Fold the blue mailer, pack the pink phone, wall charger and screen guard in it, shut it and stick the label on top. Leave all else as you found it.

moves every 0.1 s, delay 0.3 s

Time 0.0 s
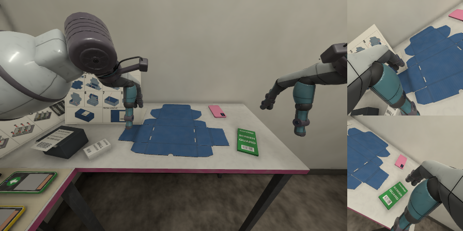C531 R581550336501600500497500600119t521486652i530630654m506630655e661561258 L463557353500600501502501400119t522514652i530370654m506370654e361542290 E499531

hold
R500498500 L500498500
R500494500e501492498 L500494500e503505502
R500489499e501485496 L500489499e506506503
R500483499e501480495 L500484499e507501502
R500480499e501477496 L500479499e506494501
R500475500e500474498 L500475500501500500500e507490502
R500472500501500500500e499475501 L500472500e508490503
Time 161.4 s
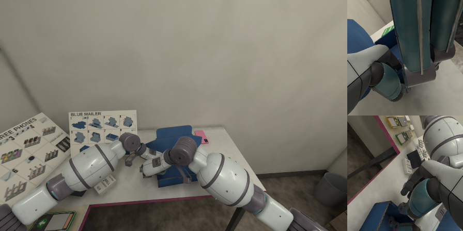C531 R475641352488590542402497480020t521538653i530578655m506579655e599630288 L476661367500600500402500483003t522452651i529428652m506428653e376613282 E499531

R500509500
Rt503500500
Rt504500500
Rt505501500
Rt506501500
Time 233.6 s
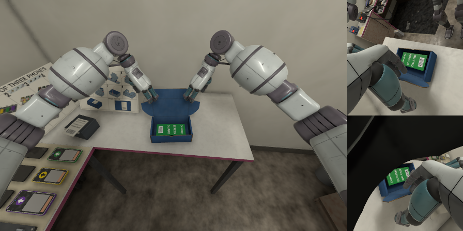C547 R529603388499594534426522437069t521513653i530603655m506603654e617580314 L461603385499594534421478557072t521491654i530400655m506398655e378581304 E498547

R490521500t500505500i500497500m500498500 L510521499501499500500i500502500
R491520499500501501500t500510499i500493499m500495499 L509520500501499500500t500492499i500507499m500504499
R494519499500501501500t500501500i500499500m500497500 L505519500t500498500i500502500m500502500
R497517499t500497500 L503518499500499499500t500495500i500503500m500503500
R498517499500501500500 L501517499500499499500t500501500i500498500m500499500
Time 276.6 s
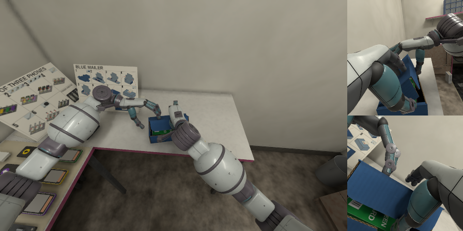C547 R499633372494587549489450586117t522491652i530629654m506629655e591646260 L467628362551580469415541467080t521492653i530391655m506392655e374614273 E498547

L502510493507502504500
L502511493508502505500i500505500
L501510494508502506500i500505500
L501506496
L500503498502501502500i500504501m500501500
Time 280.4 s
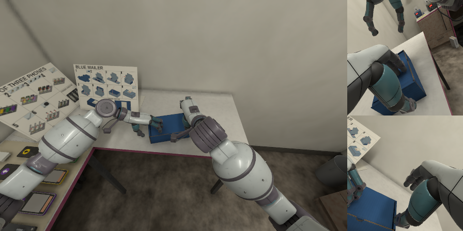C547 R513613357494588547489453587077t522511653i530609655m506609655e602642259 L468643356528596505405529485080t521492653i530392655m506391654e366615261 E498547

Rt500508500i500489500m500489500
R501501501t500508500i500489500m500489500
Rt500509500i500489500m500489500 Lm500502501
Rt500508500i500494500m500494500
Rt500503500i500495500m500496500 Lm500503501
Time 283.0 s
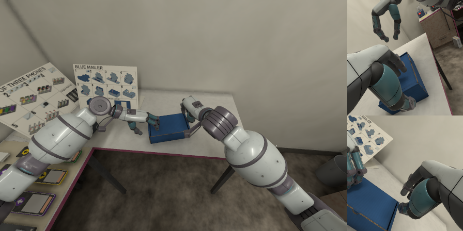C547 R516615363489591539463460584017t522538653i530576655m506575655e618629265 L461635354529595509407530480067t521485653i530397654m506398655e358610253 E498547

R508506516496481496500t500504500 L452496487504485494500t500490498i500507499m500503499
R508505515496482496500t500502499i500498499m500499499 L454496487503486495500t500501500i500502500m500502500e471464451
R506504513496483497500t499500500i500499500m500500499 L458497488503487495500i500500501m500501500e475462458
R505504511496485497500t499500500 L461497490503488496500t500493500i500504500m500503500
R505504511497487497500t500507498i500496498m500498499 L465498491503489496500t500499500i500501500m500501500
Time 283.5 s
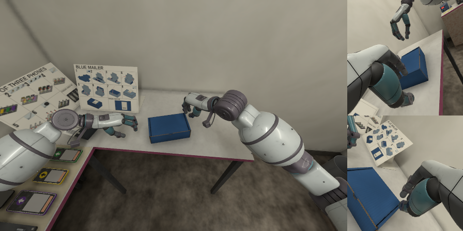C547 R519618370486594530436468570006t522544653i530571655m506570655e629616272 L439632349534592522417540461049t522476653i530407654m506406654e345600231 E498547

R505504511497487497500t502515495i500490496m500495498 L467497491503490496500t500492499i500506499m500503500
R505504511497487497500t502517494i499489496m500494498 L468498491502490496500t500503500i500499500m500501500e503503463
R504503510497487497500t501511496i499493498m500497499 L468497491502490496500e513522460
R505504511497486497500t501502500i500498500m500501501 L463498489503489496500e519529455
R506504513496483496500t500494503i501505502m500506503 L456497487504487495500
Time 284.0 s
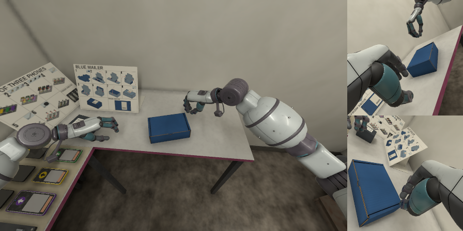C547 R522620376485597521418476552000t522550651i530566653m506568653e633607280 L420630343535587534430549447040t521471653i530412654m506410654e337585211 E498547

R506504515496481496500t500493502m500505502 L451496486504485495500
R505506515496481495500i500504501 L449497486503484494500i500499500
R506506516496481495500t500498501 L449498488504485495500t500497500i500503500m500503500e524518462
R506506516495481495500 L449501491504486496500t500496500i500504500m500504500e524519469
R506505516495481495500 L450504493505488497500m500504500e524522478
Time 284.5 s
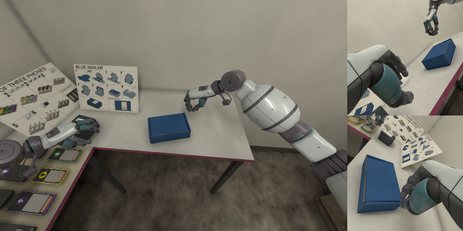C547 R524621382486598511406483528001t521548653i530569655m506569654e629602290 L399627338534582546447557437042t521473653i530411654m506411654e346597188 E498547

R506506515496481494500 L449506495505489497500t500497500i500504500m500503500
R504504512497485495500 L449506496505489498500t500495500
L449506496505489498500t500501500i500500501e521521493
L459511501505490498500t500499500i500501500
L474516510506493498500t500491498i500507498m500504499
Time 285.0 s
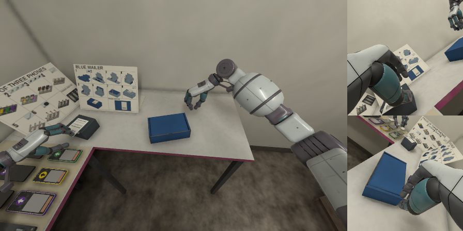C547 R528624390493600500401493492004t521546654i530570655m506570654e616596306 L370628333527575561469566432033t522469653i530415654m506415654e361610172 E498547

R500500500500500500500 L488515514505496499500t500500501i500501499m500501500
R500501501 L496509509t500497500i500502500m500501500
L499502503t500505501i500496501m500498501
Li500498501
hold
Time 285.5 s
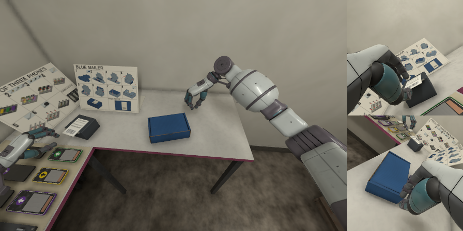C547 R528625391495600499401495489004t521546654i530570655m506570654e615595307 L355633336522568570479573435024t522463652i530420653m506418654e370621176 E498547

Lt500501500
Le497497498
Le488486495
Le480476493
Le477471493
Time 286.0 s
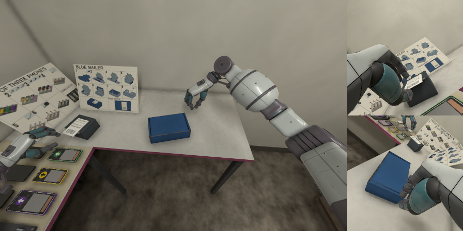C547 R528625391495600499401495489004t521546654i530570655m506570654e615595307 L354634336522568570479573435031t522468653i530416655m506416655e370622177 E498547

Le479472494
Le480473496
Le482475498
L500501500e485478499
Le491486499
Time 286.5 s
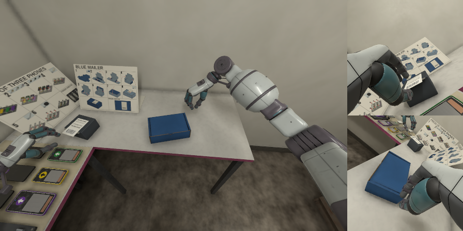C547 R528625391495600499401495489004t521546654i530570655m506570654e615595307 L354634336522568570479573435031t522467653i530416655m506416655e359608173 E498547

hold
hold
hold
hold
hold
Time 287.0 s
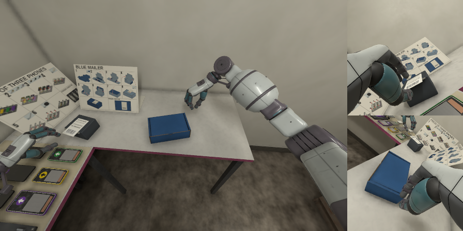C547 R528625391495600499401495489004t521546654i530570655m506570654e615596307 L354634336522568570479573435031t522467653i530416655m506416655e355602173 E498547

Le494492500
Le489484500
Le487480501
L500500500e489481501
Le490483502
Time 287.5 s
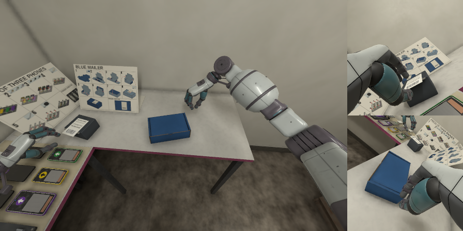C547 R528625390495600499401495489004t521546654i530570655m506570654e615595307 L354634336522568570479573435031t522467653i530416655m506416655e354601173 E498547

Le492486501
hold
hold
hold
L502507506501499500500
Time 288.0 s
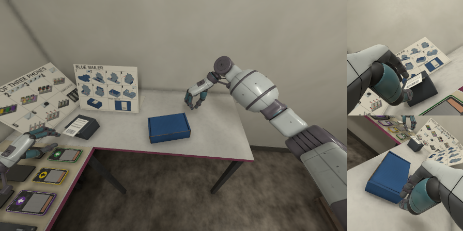C547 R528625390495600499401495489004t521546654i530570655m506570654e615595307 L354634336522568570479573435031t522467653i530416655m506416655e348591174 E498547

L504513512502499499500e510525509
L505517515e515534512
L505515516502500499500e515532513
L505510515e512525513
L505506515e509519513
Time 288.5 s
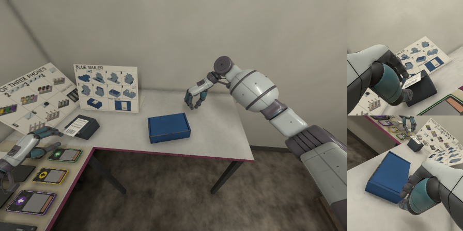C547 R528625390495600499401495489004t521546654i530570655m506570654e615595307 L355637339522567571480575436031t522467653i530416655m506416655e350596176 E498547

L505502515e506515512
L505501515t500499500i500502500m500502500e505513512
L504501513t500495500i500505500m500505500e504510511
L503499512i500505500m500505500e503507509
L502498508i500505500m500505500e502505507
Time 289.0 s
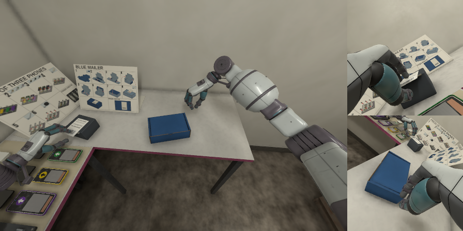C547 R528625390495600499401495489004t521546654i530570655m506570654e615595307 L358641348522566572481576437030t522467653i530417655m506416655e356610184 E498547

L501498505t500497500i500505500m500505500e502504504
Lt500497500i500504500m500504500
Lt500496500m500503500
Lt500499499i500502499
Lt500491498i500507498m500504499
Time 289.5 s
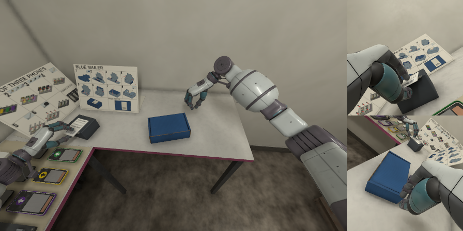C547 R528625391495600499401495489004t521546654i530570655m506570654e615595307 L359640352522566572481576437017t522462653i530425655m506424655e357612187 E498547

Lt499499500i500502500m500502500
Lt499499501i500503501m500505500
Lt500500501i500502501m500504500
Lt500497501i500504500m500505500
Lt500495500i500506500m500500499
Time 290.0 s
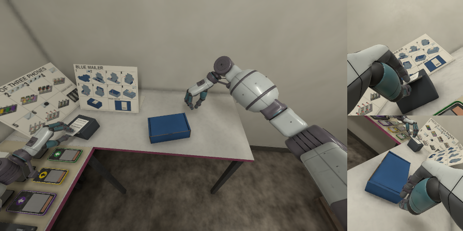C547 R528625391495600499401495489004t521546654i530570655m506570654e615595307 L359641352522566572481575437008t522456652i530429654m506428654e357612187 E498547

Lt500498499i500502499m500502499
L501501501t501494498i500504498m500503498
Lt501490497i500507497m500504499
Lt501488496i500508497m500504498
Lt502490497m500505498
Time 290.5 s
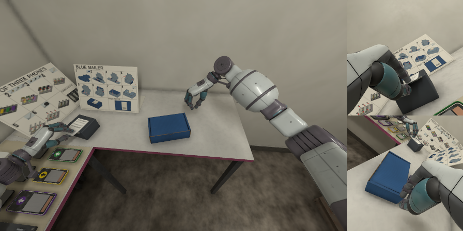C547 R528625391495600499401495489004t521546654i530570655m506570654e615595307 L359640352522565572481576437005t521456653i530432655m506430654e357612187 E498547

Lt501493498
Li499508497
hold
hold
L500500499
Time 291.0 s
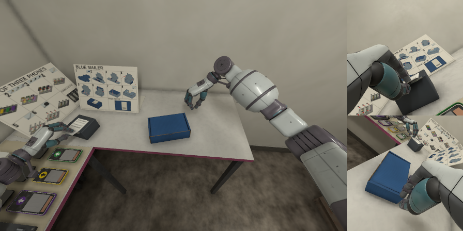C547 R528625391495600499401494489004t521546654i530570655m506570654e615595307 L359640352522565573481576438000t521452652i530432654m505431654e357613187 E498547

L499496496t502494498e501500495
L498491492e503500491
L496487487t502494498i500508497m501505498
L495481484t501494498
L495478483m500503499
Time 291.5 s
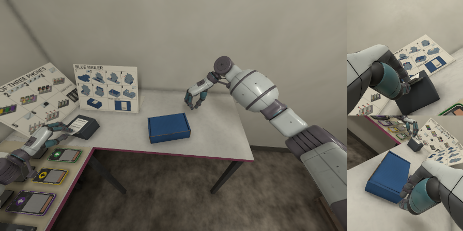C547 R528625390495600499401495489004t521546654i530570655m506570654e615595306 L359639351522565572481576437000t521451652i529433654m505432654e357613186 E498547

L494472484t500494498
L495467485501500499500e493482482
L496460487503500499500e494483484
L497457488503500499500e495484485
L502459490504499499500e499489486
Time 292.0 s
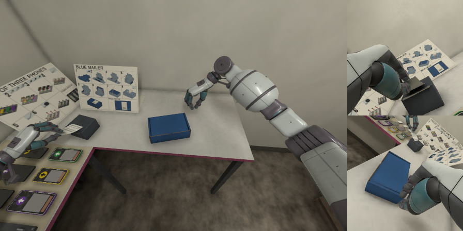C547 R528625390494600499401494489004t521546654i530570655m506570654e615595307 L356626342522565573481576437000t522451652i530435653m506434653e355605177 E498547

L510469491505496499500e505497485
L523483493508492499500e519515482
L534494494510488499500e534533481
L542502494511485499500e547548484
L545504495511485499500e557555488
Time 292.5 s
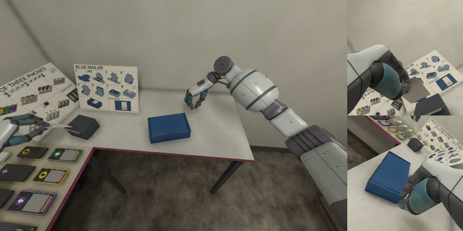C547 R528625390495600499401494489004t521546654i530570655m506570654e615595307 L358608338520560577484580442000t522451652i530435653m505434653e355600171 E498547

L544505496511486499500e565558493
L542503497511487499500e574559499
L537506497510488500500e578555502
L533504497508489500500e579549506
L529503498507491499500e582542509
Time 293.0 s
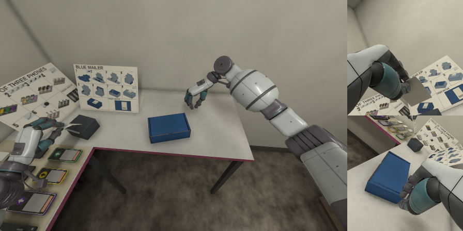C547 R528625391495600499401495489004t521546654i530570655m506570654e615595307 L378609336499544590499590456000t522451652i530435653m505434653e378622164 E498547

L522501499506494499500
L511501500503497500500
L502501500
hold
hold
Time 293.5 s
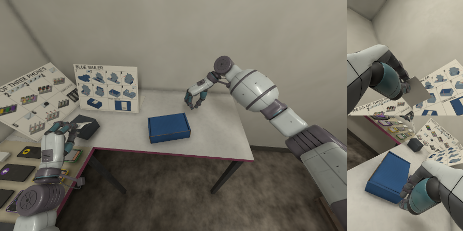C547 R528625391495600499401494489004t521546654i530570655m506570654e615595307 L392609335484532593506595468000t522451652i530435653m505434653e417645167 E498547

hold
L519500508
L537502517
L546502522499500500500t499494498i500505498
L546503522e498507519
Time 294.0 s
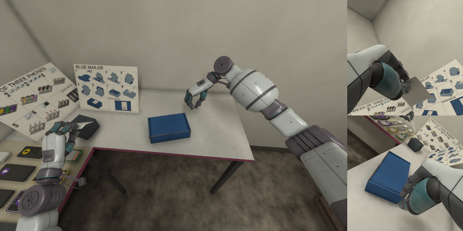C547 R528625390495600499401495489004t521546654i530570655m506570654e615595307 L392610335484532593505595468000t522451652i530435653m505434653e419646168 E498547

L546503521e505510522
L546503521e512511524
L546502521e511510524
L546502521e505508526
L546504521e500508527
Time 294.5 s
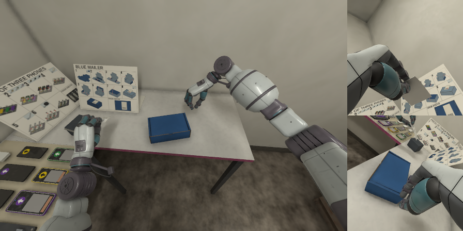C547 R528625390495600499401495489004t521546654i530570655m506570654e615595307 L416611346484533593505594468000t521451652i530435653m505434654e421649176 E498547

L545503521e495506530
L545503521499501500500e497506531
L545502521e496505534
L546503521e500505535
L546502521e499504537
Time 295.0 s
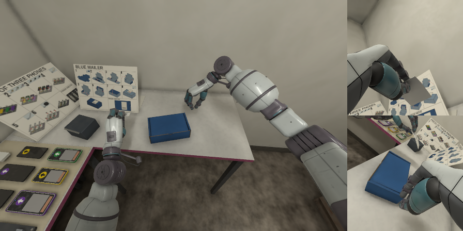C547 R528625390495600499401495489004t521546654i530570655m506570654e615595307 L439612357484533593506594468000t521451652i530435653m505434654e424654190 E498547

L546503518e503504535
L546504515498500499500e503503534
L547505510496500499500e504502532
L548505505494499499500e502500533
L549508500492499499500e504500532
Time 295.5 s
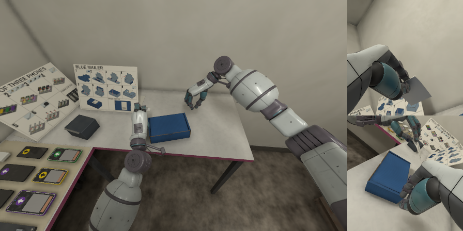C547 R528625390495600499401495489004t521546654i530570655m506570654e615595306 L462614368484534593506594467000t521451652i530435653m505434654e425657208 E498547

L550508498491499499500e501498537
L550508497491499498500e499496543
L546506498492499498500m501504498e499494545
L529505499e500495530
hold
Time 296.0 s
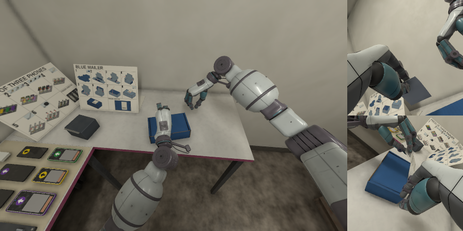C547 R528625390495600499401495489004t521546654i530570655m506570654e615595307 L490618369482546587509589455000t521451652i530435653m505434654e427657230 E498547

L501501499499501500500
hold
hold
L499506498
L498512495
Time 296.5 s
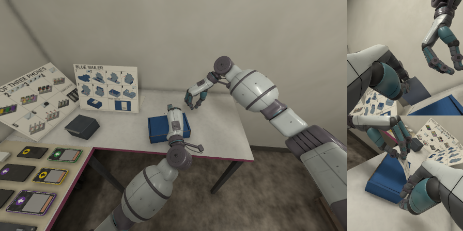C547 R528625391495600499401495489004t521546654i530570655m506570654e615595307 L498619369483550585510587451000t521451652i530435653m506434653e427655238 E498547

L498515493
L499513493
L501513494
R499500500t500503500i500498500m500499500 L501512495499500500500
R490503497t500506500i500494500m500495500 L501511494
